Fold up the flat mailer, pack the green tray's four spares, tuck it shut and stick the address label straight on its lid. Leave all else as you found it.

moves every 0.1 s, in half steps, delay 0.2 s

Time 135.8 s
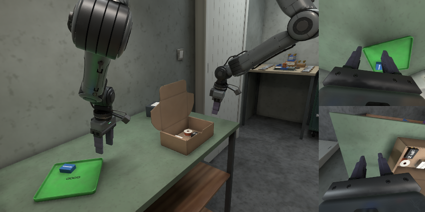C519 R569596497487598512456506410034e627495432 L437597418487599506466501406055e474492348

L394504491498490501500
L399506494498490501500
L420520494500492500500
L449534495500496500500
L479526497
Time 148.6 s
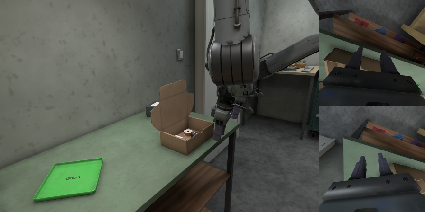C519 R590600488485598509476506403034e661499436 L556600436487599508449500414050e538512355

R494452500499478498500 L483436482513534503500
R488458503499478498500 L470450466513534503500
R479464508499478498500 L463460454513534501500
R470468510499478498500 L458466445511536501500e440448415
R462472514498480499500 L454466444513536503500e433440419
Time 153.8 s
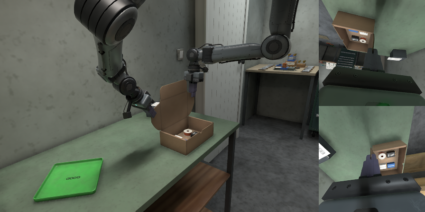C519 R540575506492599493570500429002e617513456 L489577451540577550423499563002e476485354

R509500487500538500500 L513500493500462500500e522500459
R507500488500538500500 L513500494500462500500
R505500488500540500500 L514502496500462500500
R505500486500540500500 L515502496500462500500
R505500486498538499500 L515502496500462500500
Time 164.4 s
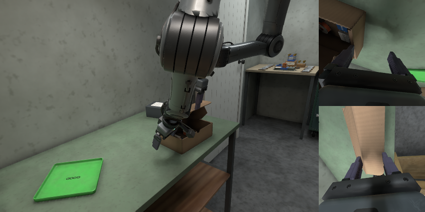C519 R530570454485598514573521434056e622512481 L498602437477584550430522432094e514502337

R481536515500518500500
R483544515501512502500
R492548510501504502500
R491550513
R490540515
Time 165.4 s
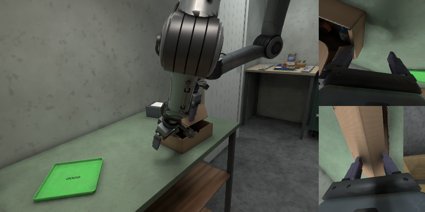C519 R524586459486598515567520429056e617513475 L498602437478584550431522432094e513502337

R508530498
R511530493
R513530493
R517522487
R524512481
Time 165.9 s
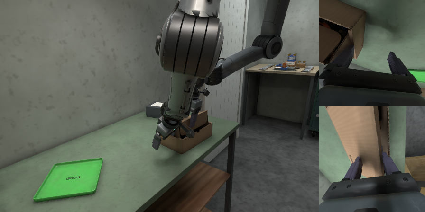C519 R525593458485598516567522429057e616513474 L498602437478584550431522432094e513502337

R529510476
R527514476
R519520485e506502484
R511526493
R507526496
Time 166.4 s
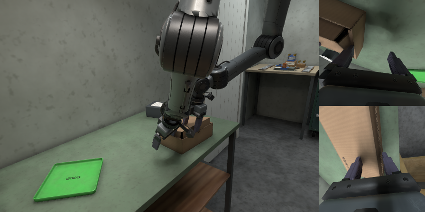C519 R530597453485598516567522429056e618513474 L498602437478584550430522432094e513502337

R504522499
R504518499
R502514501
R502508501
R502508501
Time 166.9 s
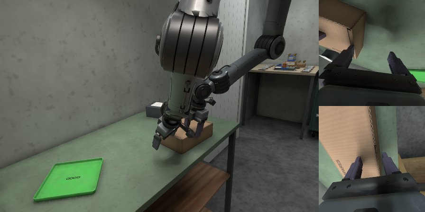C519 R531603452485598516567522429056e617513471 L498602437478584550430522432094e513502337

hold
hold
R499464502504496507500 L500488494487502506500
R496420507508494516500 L500458492482506503500
R492406523511494520500 L500434500485506500500
R485414543512492522500 L496430501485506500500
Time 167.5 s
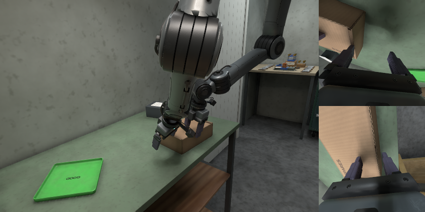C519 R531600452482597517567525430056e618513473 L498601436478585548430520432094e513502336

R481432567512492524500 L496432507487506499500
R479452586512492522474 L492434517489506497500e478492504
R477460593511494520500 L485438523487508497500
R477462593512494522500 L479442530487508497500
R478462595514492521500 L477448537488506495500
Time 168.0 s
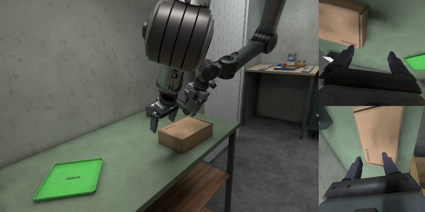C519 R527579467462589526564546439056e622508495 L498582438482591538426513434094e507498333

R478464595513492519500 L473450540488506495460
R477462593511494520500 L473452540489506497460
R480466588511494520500 L475454538489506497460e529540600
R486474564508496514500 L483468529493504496500
R492484539505498509500 L488480518495502497500
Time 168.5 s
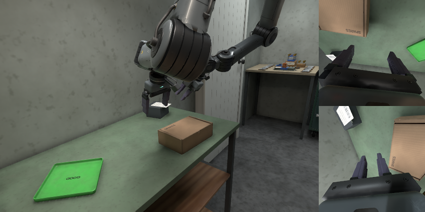C519 R520569493444576533557564449030e629500509 L491566448486595528422507438094e511506349

R494490524504498507500 L495488512496502499460e491504544
R493490527504498507500 L495486514496502499460e462492535
R491488527503498505500 L493478529500504500470e415472529
R493488527503498505500 L496478530499504498500e360436519
R490486534505496509500 L487486506493502498500e351414517
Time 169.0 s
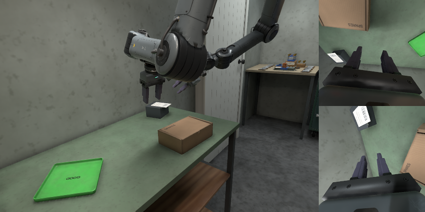C519 R518564505435568535552572455030e632496514 L488560453489596524420505440054e510509365

R487478553507496513500 L478480504491502496500e379414536
R487474570508496514500 L481468522490504494500e398412558
R483466583508494516500 L476456535490506494500e409402572
R480462588511492520500 L472452536488506495500e425398576
R480462588511492520500 L473450538488506495500e443402575
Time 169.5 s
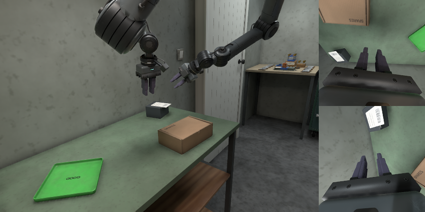C519 R515558518428559536546580461030e634492519 L484553459491598519418504443024e476488374

R480462590511494520500 L475450540489506497500e461408572
R481462586511494520500 L474452536489506497500e474418565
R483466577511494518500 L477458531491506496500e483432554
R490480548507496511500 L487474520e492458533
R498492517
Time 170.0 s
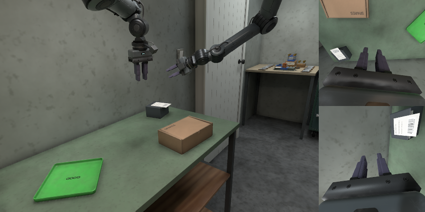C519 R509548542416541536532591473030e635486525 L476539469495599509415500447024e461462394

L502500499498500501500
hold
hold
hold
B497495504
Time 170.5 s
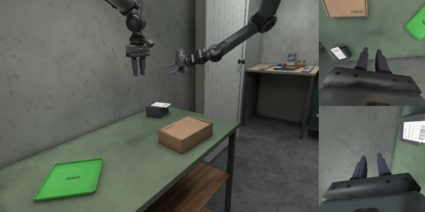C519 R508545549414536536528593476030e635484526 L475536472495600506414499449024e461456398

B491484512
B483472522
B477461529
B474454535
B472451537
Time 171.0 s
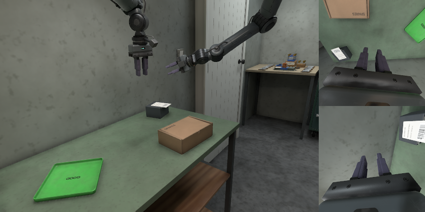C519 R510545548413536533529593477030e638485530 L479536470495600506416499445024e468457396

B472452537
B475457533
R498500501 B480465527
B486476518
B493489509
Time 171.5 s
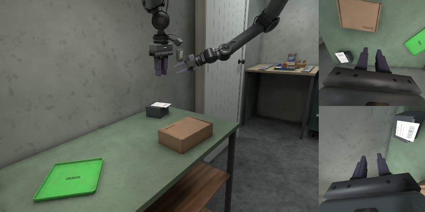C519 R521545546409536521532593481030e650485546 L502536465495600506424500435024e500457390

hold
hold
hold
hold
hold
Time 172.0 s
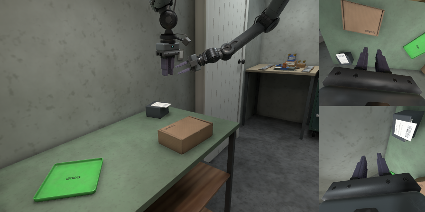C519 R523545546408536517533593482030e652485550 L506536464494600505427499432024e508457389

hold
R500504500 L500504500
R500514500e500514500 L500514500e500514500
R500526500e501526502 L500526500e500526500
R502536499e501536502 L502534499e500536500
R500542500e499542498 L500542500e500542500
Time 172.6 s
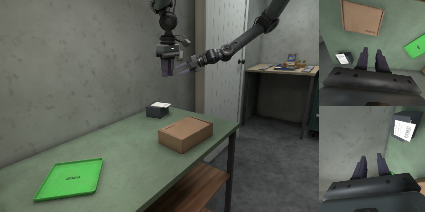C519 R523547546408536517533593482030e652486550 L506539464494600505427499432024e508458389

R500552500e498546494 L500552500e502546499
R500548500e497544497 L500548500e502542499
R500540500e500540500 L500540500e500540500
R500538500e500540500 L498538501e500540500
R500540500e500540500 L500540500e500540500
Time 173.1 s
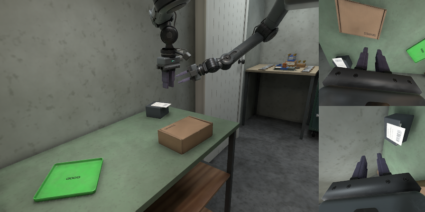C519 R523560546408536517533593482030e652497549 L507551464494600505427499432024e508469389

R500542500e500540500 L500540500e500540500
R500538500e500540500 L500538500e500538500
R500536500e500538500 L500538500e500538500
R500536500e501536502 L500536500e500538500
R500540500e500540500 L500540500e500540500
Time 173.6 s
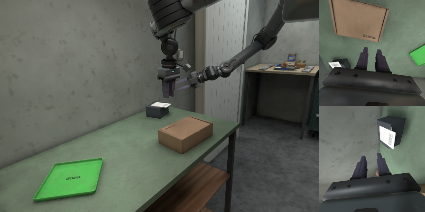C519 R523571546408536517533593482030e652509549 L507562464494600505427499432024e508481389

R500540500e500540500 L500538500e500540500
R500538500e500540500 L500538500e500538500
R500538500e500540500 L498540501e500538500
R500540500e500540500 L500540500e500540500
R500538500e501538502 L500536500e500538500
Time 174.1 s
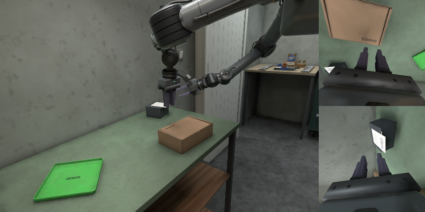C519 R523582546408536518533593482030e652520549 L507573464494600505427499432024e508492389

R500528500e502534506 L500528500e498534499
R500518500e503524505 L500518500e498524499
hold
hold
hold
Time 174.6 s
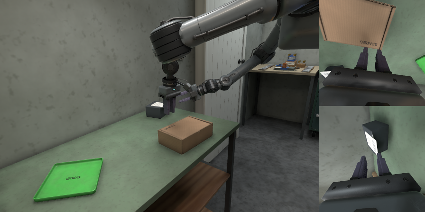C519 R523590546408536518533593482030e652529550 L507581464494600505427499432024e508501389

hold
hold
R486518502507500513496
R474536505514500527500
R471542499516500531500
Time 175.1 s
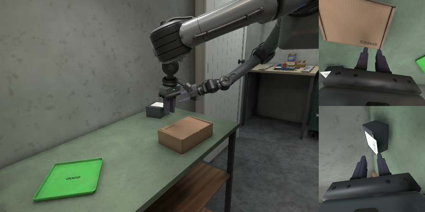C519 R522590546408534518531593483030e652529550 L507581464494600505427499432024e508501389

R469538502518500530500
R461530508515502527500
R451522509511502520500
R449512509507500513500
R455504510504500507500
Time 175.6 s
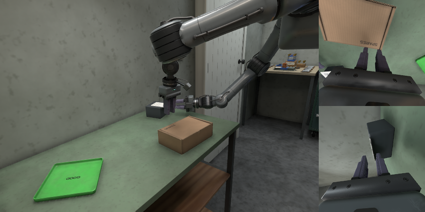C519 R513600548402505521505600497026e638543533 L507581464494600505427499432024e508501389

R475500509
hold
hold
R502502499500500500474
hold
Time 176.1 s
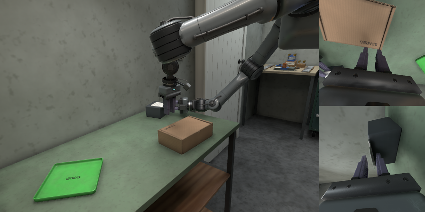C519 R505600549402500521500600500026e624545523 L507581464494600505427499432024e508501389

hold
R501500502
hold
hold
hold
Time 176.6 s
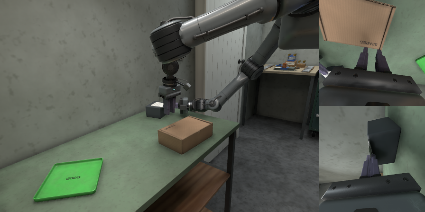C519 R505600549402500521500600500000e624545523 L507581464494600505427499432024e508501389

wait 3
R510464499
R522428496499500498500e566470586
R552430486496500493500
R572448475493500489500
R569468449495504491500
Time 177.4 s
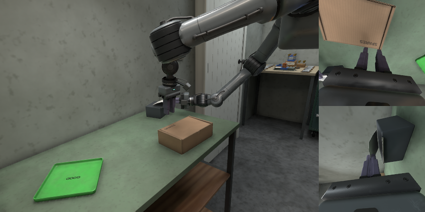C519 R508590549402501521501600500000e632542532 L507581464494600505427499432024e508501389

R553482426497508497500
R540492409498510501500
R535498406498510501500
R534500408498510499500e506530459
R534500408499510498500e500532452
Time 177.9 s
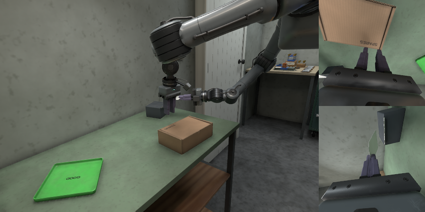C519 R525584530404508527507600496000e650540539 L507581464494600505427499432024e508501389

R533500406499512498500e501536442
R533502406498512499500e501538434
R534502408498512501500e500538430
R534500408500510500500e507536417
R534500408499510498500e527536398
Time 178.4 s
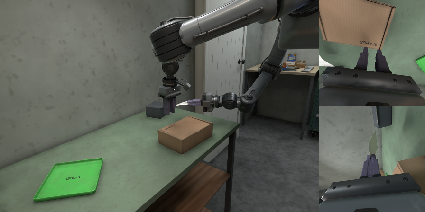C519 R534584505408511537509599493000e651549525 L507581464494600505427499432024e508501389

R536502408498512499500e540532380
R533504406498512499500e540524369
R525502406499512498500e528512371
R496506414500508500500e499502380
R466512420500504500500e474496393
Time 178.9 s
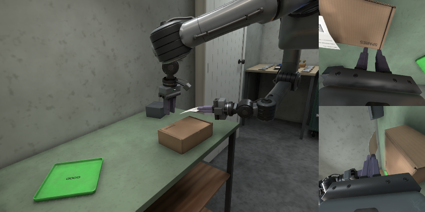C519 R544585479412513546510599491000e658558495 L507581464494600505427499432024e508501389

R451512434e464492410
R451510449e460490434
R470508473
R488504493
hold
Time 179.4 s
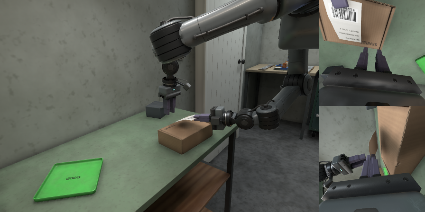C519 R534587460414513549509599491000e652557468 L507581464494600505427499432024e508501389

R500500500
hold
Re494502508
Re486504518
Re481504522
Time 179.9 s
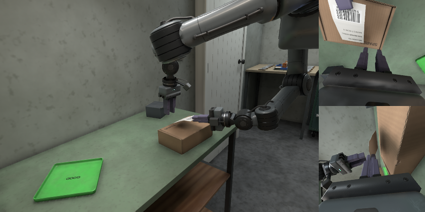C519 R533587460414513549509599490000e650556467 L507581464494600505427499432024e508501389

R502512499 L513510511499500498500e500494516
R501526498 L530524527497500497500e501486543
R503532497 L541530537495500495500e504484555
R502528499 L543532536495500495500e507484558
R500524500 L537534531e508486554
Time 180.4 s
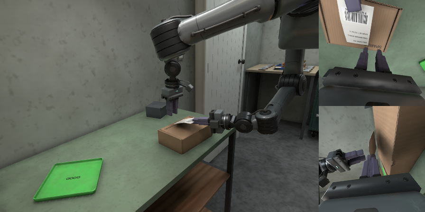C519 R534591460414513549509599491000e647557469 L511584467496600503427499432024e508500393

R500518500 L532536527497500497500e511492549
R500510500 L522538519e513506534
R500506500 L511540510e511516518
L502536501
L500528500500500500500
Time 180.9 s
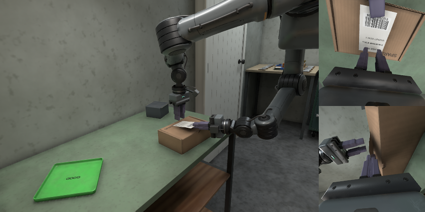C519 R534596460414513549509599491000e646556467 L520594475499600500427499432024e511498407

L498524501
R500500500500500500513 L500524500
L500516500
hold
hold
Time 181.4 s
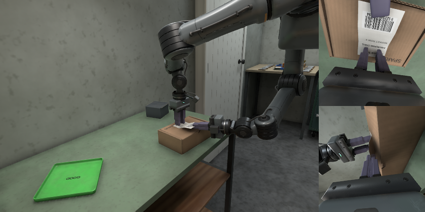C519 R534597460414513549509599490000e645556467 L519601475499600500427500432024e513501409

hold
hold
hold
hold
hold
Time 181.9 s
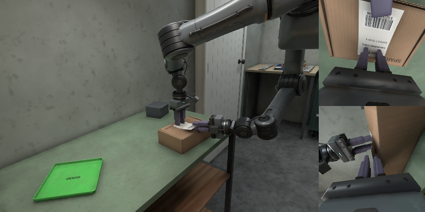C519 R534596459414513549509599491013e645556467 L519601475499600501427500432024e512501408

R508500498
R515498494
R524498488e524498488
R531500484e534494479
R538500480e534494481
R544498478
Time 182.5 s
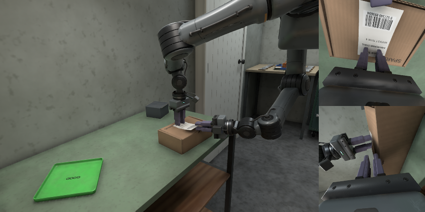C519 R537596457414513549509599490013e648556466 L519601475499600501427500432024e512501408

R561492482497500497500e558494491 L503504497
R580482489492500492500e586492504 L507490494
R584476519489500490500e592494534 L521486478
R574476553492500492540e585496562 L537488461
R569480573492500492540e578492576 L534502464
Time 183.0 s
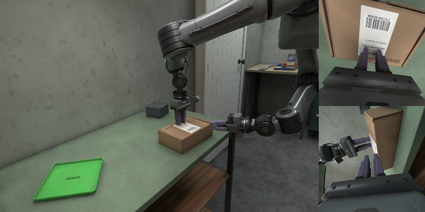C519 R554594453414519548514598486013e664555463 L521599474499600501427500432024e512501408

R570480575489500490540 L518516481
R567480573490502492540 L507520494
R565480572492502492540 L501518498
R555484560492500494540 L499514498
R546486550495500495540
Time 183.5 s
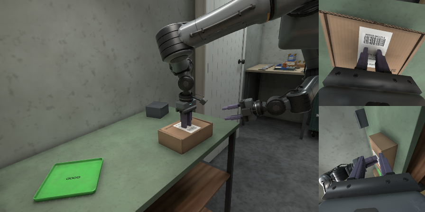C519 R574588473417531546522595477046e686551483 L526601468499600501427500432024e511503402

R527492530497500497526 L501504498
R511498510 L505490495
L519484478
L533488462
L532504465
